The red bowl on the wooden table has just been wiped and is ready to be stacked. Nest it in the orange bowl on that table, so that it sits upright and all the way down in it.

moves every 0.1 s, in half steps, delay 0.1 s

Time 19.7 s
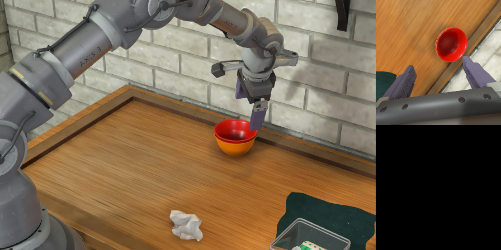C531 R533689575492595531475468591093e480594509

done
